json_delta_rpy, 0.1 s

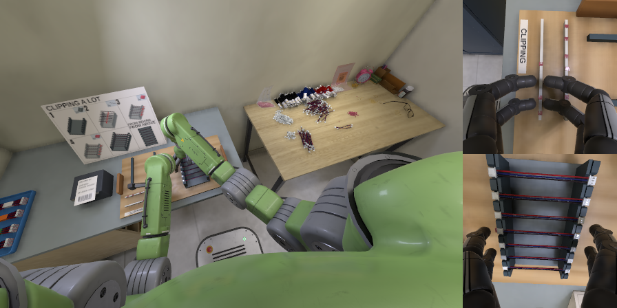R 503 77 58, 0 0 -100, -16 99 0, 126, tips 19 -78 144, 18 79 144, -18 78 144, -18 -78 144. L 382 271 32, -4 48 -88, 100 7 0, 8, tips 18 12 131, 18 -12 131, -18 -13 130, -18 13 131. Base. Camera 99 -16 711, 51 -14 -85, -25 -97 0

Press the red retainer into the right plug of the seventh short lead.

{"right": {"position": {"x": -0.2, "y": -1.1, "z": -1.0}}}
